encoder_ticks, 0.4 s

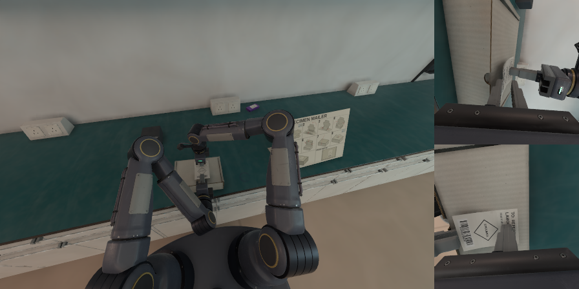R joints 4 61 44 88 -62 69 -23, 494 -21 92, 0 0 -100, 100 -8 0, 0. L joints -13 79 31 134 30 -110 55, 400 -14 102, 94 -8 -33, 32 -3 95, 17. Torso joints 578. Base. Camera 50 -16 740, 65 -13 -75, -20 -98 0
2098,2742,2545,3046,1345,2838,1784,0,1900,2942,2403,3567,2395,791,2679,17,578,0,0,2048

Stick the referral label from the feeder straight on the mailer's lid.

2099,2728,2550,3064,1352,2840,1795,0,1797,2885,2411,3623,2531,778,2769,17,579,0,0,2048
